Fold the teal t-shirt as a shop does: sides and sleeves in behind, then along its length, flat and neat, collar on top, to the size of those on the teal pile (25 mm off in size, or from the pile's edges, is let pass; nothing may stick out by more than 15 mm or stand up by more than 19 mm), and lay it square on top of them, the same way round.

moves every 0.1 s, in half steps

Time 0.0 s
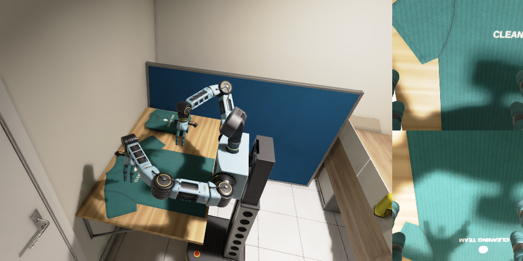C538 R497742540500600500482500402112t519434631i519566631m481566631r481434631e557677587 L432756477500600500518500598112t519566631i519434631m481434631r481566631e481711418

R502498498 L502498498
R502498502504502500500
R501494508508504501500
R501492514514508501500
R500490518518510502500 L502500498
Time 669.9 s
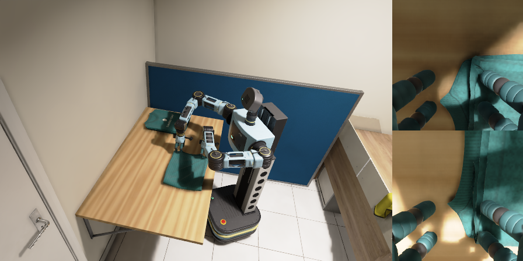C538 R493803581500600503482503402044t518471631i519530631m481529631r481470631e523733648 L540803570501600503482503402044t519530631i519470631m481470631r481530631e549741492

hold
hold
hold
Lt500499500
Lt500499500
Lt500499501
hold
hold
hold
hold
hold
Lt500499499
hold
Lt500500499
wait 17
Lt500500501
R502494498 L502496498
R502488498498500500500 L502492498498500502500
R502480498496500502500e503488506 L500484496496500502500t500499500e500498504
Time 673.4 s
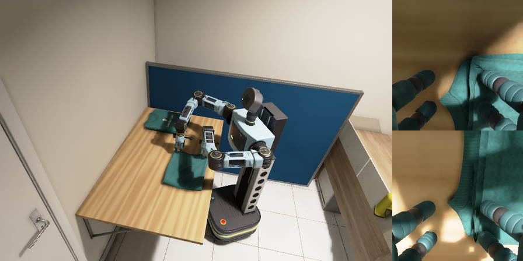C538 R493802581500600503482503402044t518471631i519530631m481529631r481470631e523733648 L539802570500600503482503402044t519530632i519470631m481470631r481530631e549741492

R502476498494500501500 L501478494e500494502
R502472498 L501474490496500500500e498486502
R502470494 L501472488496500500500e498484496
R501468490 L499472486
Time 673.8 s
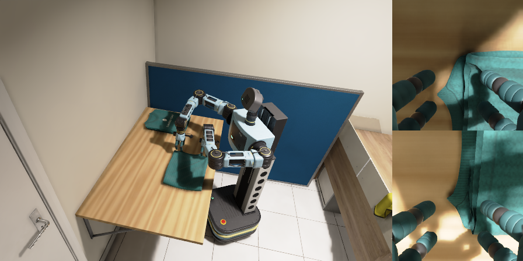C538 R493797580500600500482500402044t518471631i519530631m481529631r481470631e524731649 L539798568500600500482500402043t519530632i519470631m481470631r481530631e548739492

R499466484 L499468484
R500468478 L499470484
R500470474 L500470482
R500474472 L499472484
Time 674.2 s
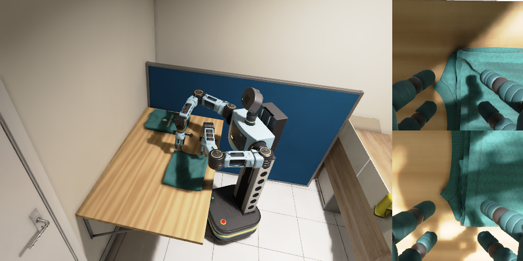C538 R493792577500600500482500402044t518471631i519530631m481529631r481470631e522729647 L539793566500600500482500402043t519530632i519470631m481470631r481530631e548737490

R499476470 L501474484
R498480472 L501476484
R498484474 L501480486
R500488480 L501486488
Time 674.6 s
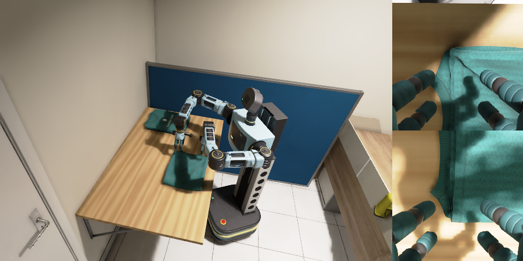C538 R492789572500600500482500402044t518471631i519530631m481529631r481470631e520728643 L538789563500600500482500402043t519530632i519470631m481470631r481530631e549735488

hold
hold
hold
hold
B502504501
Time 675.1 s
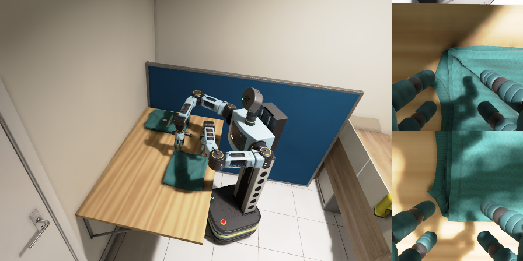C538 R492789571500600500482500402044t518471631i519530631m481529631r481470631e519728642 L538789563500600500482500402043t519530632i519470631m481470631r481530631e549735487

B507515502
B514530504
R501498490500500500500 B519540506
B519540506
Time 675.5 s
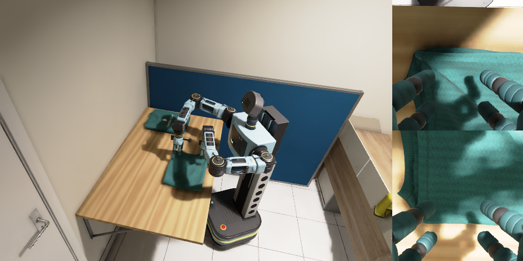C538 R490789555500600500483500401044t518471631i519530631m481529631r481470631e517728629 L537789547500600500483500401043t519530632i519470631m481470631r481530631e548735474

B515531505
B507516502
R505498514 L505498516498500502500
hold
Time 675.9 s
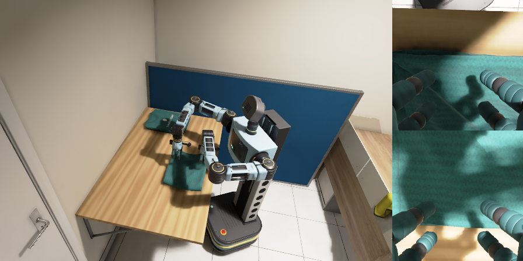C538 R490788548500600500484500401044t518471631i519530631m481529631r481470631e516728620 L536789540500600500484500401043t519530632i519470631m481470631r481530631e548735465

hold
hold
hold
hold
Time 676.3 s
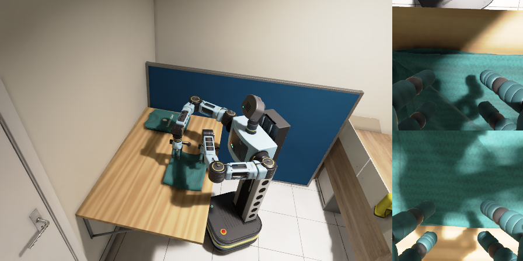C538 R489789548500600500484500401044t518471631i519530631m481529631r481470631e516728620 L536789540500600500484500401043t519530632i519470631m481470631r481530631e548734465

hold
hold
hold
hold
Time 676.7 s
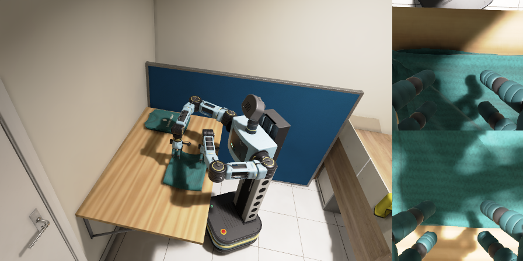C538 R490788548500600500484500401044t518471631i519530631m481529631r481470631e516728620 L536789541500600500484500401043t519530632i519470631m481470631r481530631e548734465

R501498488 L501500488
R498498478502500500500 L498500478
R495498465 L495498465502500500500
R492500457 L492498455
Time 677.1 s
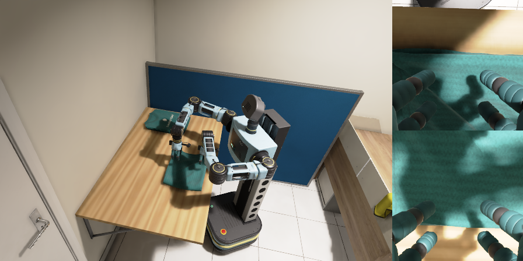C538 R489788544500600501484501401044t518471631i519530631m481529631r481470631e514728617 L535789537500600500484500401043t519530632i519470631m481470631r481530631e548735462

R490500449502502500500 L492498447504502498500
R491498445504502500500 L491500443
R491498441 L491500439504502498500
R489498437504500500500 L489500435
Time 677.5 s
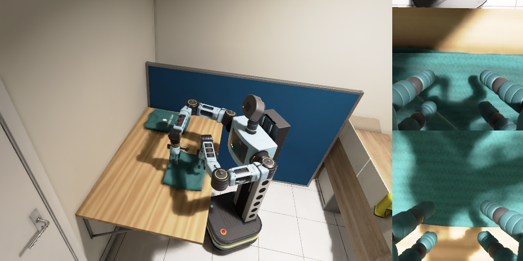C538 R486788535501600503483503402044t518471631i519530631m481529631r481470631e510728607 L533789527501600503483503401043t519530632i519470631m481470631r481530631e551735453

R487500437 L488498433504500500500
R487500435504500500500 L488498433
R489500437 L489500435502500500500
R489498439504502500500e492498429 L489500437502502498500
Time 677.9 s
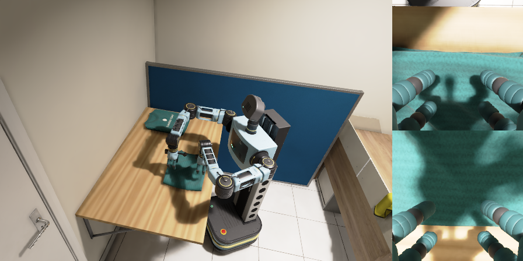C538 R484789524501600505483505402044t518471631i519530631m481529631r481470631e508728595 L531789516500600505483505402043t519530632i519470631m481470631r481530631e555736442

R491498445e495494435 L491500443502502498500
R490498451 L492500449
R493498459502500500500 L494500457502500500500
R495498465 L495500465502500500500
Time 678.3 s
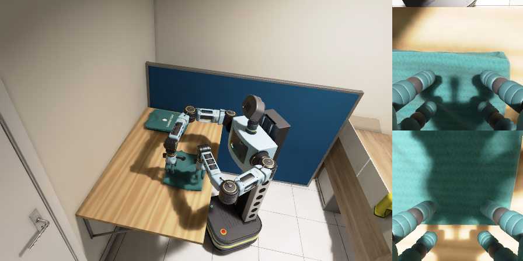C538 R482789516502600507482507402044t518471631i519530631m481529631r481470631e507727585 L530789507501600507482507402043t519530632i519470631m481470631r481530631e560736435

R498500478 L498498478
hold
hold
R502498502
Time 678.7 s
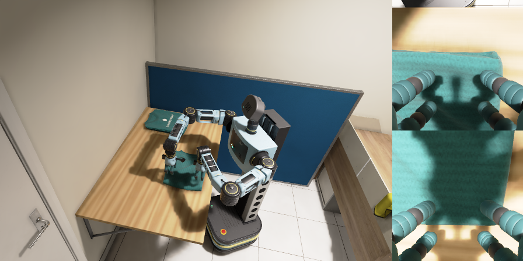C538 R482789514502600507482507402044t518471631i519530631m481529631r481470631e507728582 L529789505501600507482507402043t519530632i519470631m481470631r481530631e562736433

hold
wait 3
R502498502 L500500502
hold
hold
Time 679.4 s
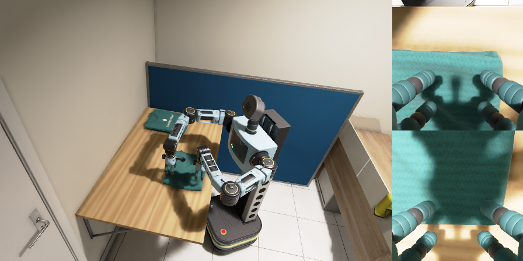C538 R482789514502600507482507402044t518471631i519530631m481529631r481470631e507728582 L529789505501600507482507402043t519530632i519470631m481470631r481530631e562736433

R502500502
hold
hold
R501500494 L501500494502500500500
R497502488502500500500 L499502488
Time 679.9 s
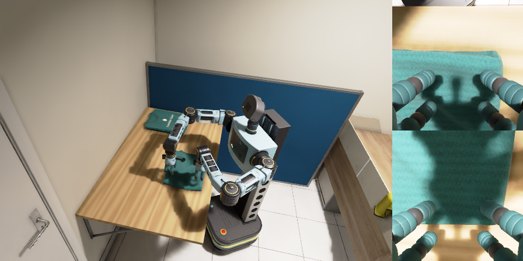C538 R482789514502600507482507402044t518471631i519530631m481529631r481470631e507728582 L529789505501600507482507402043t519530632i519470631m481470631r481530631e562736433

R496504480504500500500 L498504480504500500500
R496506476504500500500 L496506476
R496508474506500501500 L494508473504500498500
R494510473 L494510473504500498500
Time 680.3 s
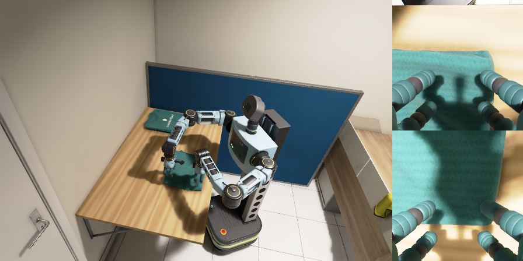C538 R481790510502599510482510402044t518471631i519530631m481529631r481470631e508729576 L528790501502600510482510402043t519530632i519470631m481470631r481530631e564737430

R494512473506500499500 L494514473506500499500
R494514473506500499500 L494516473506500499500
R496518474506500499500 L494518475506500499500
R496520476506500501500 L494520475506500499500
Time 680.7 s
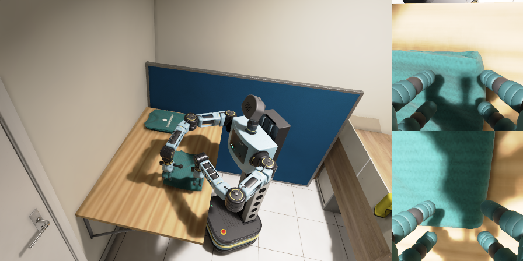C538 R479793505503599514482514403044t518471631i519530631m481529631r481470631e510730568 L527793496503599513482514403043t519530632i519470631m481470631r481530631e568739427

R496522480506500501500 L496522480508500501500
R497522484506500501500 L497524484508500501500
R499524488506500501500 L499526488506500501500
R501526492506500501500 L501528492504500498500
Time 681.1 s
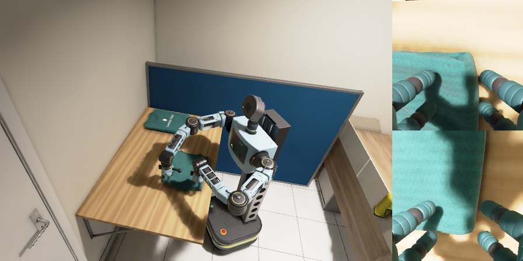C538 R478797502503598518482518403044t518471631i519530631m481529631r481470631e512733561 L526797494503598518482518403043t519530632i519470631m481470631r481530631e571741424

R501530494 L501530494504500498500
R502532496504500500500 L501530494504500498500
R502530498 L500530496504500500500
R502528500502500500500 L502528498
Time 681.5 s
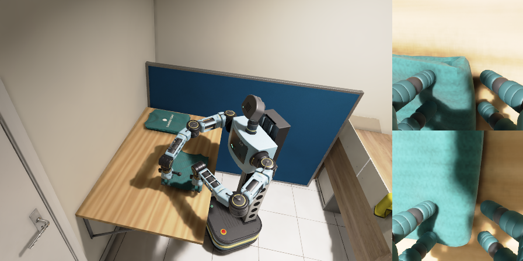C538 R479803501504598520482520404044t518471631i519530631m481529631r481470631e514736556 L526803492504598520482520404043t519530632i519470631m481470631r481530631e573744423

R502526500 L502526502
R502522502 L502522504
R502520504 L502520504
R502516504 L502516502
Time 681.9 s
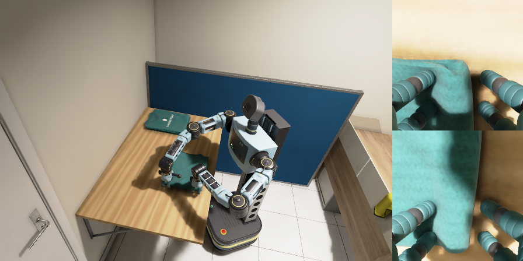C538 R478807501504598520482521404044t518471631i519530631m481529631r481470631e515739555 L526807493504598520482521404043t519530632i519470631m481470631r481530631e573746423

L502510502
R502504502
hold
Rr500501499 Lt500501499
Rm500501500
Li500500501
hold
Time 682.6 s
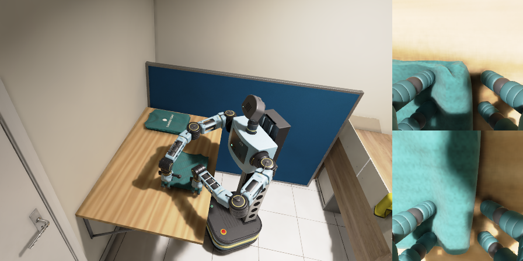C538 R478807501504598520482520404044t518471631i519530631m481529631r481470631e515739555 L526807493503598520482520404044t519530631i519470631m481470631r481530631e573747423

R502500504502500500500t500505500i500495500m500495500r500505500 L502500502502500498500t500496500i500505500m500505500r500495500
R503500506506500499500 L501500506506500499500
R503500508510500497500t500506500m500495500 L501500508510500497500t500496500i500505499
R505500510510500497500t500506500i500495500m500495500r500504500 L503500508510500499500t500496500i500505500m500505500r500495500
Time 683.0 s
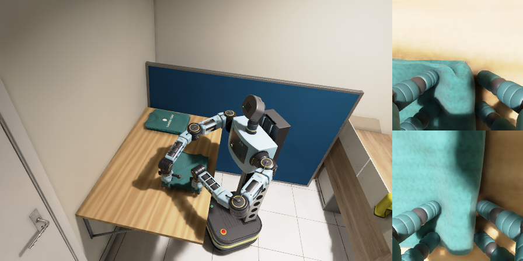C538 R478807502505597524482524405034t518476631i519526631m481525631r481474631e516740553 L526807494504597524482524405036t519526631i519474631m481474631r481526631e573747423

R503500510510500499500t500506500i500495500m500495500r500504500 L503500508510500499500t500496500i500505500
R503500510510500499500t500506500i500495500m500495500r500504501 L503500510510500499500t500496500m500504500r500496500
R503498510510500499500t500506500i500495500m500495500r500504501 L501500510510500499500t500496500i500505500m500504500r500496500
R505498508508500499500t500506500i500495500m500495500r500504500 L501500508508500499500t500496500i500505500m500504500r500496500
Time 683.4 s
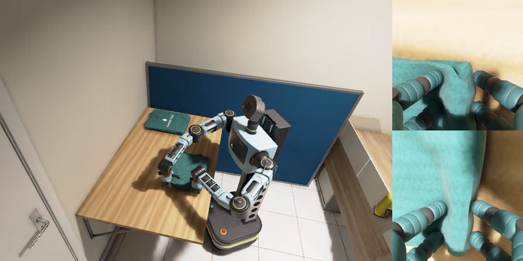C538 R479807503506595529483530406022t518482632i519521631m481519631r481478631e518740550 L526807495505595529483530406026t519521631i519479631m481478631r481521631e574748423

R503498510508500499500t500506500i500495500m500495500r500506500 L503500508508500499500t500496500i500505500m500504500r500496500
R503500508508500499500t500507500i500495500m500494500r500506500 L503500508508500497500t500496500i500505500m500505500r500496500
R503500510510500499500t500507499i500495500m500494500r500506500 L503500508510500497500t500496500i500505500r500496500
R503500510510500499500t500507499i500494500m500494500r500506500 L503500508510500499500t500496500i500505500m500505500r500495500
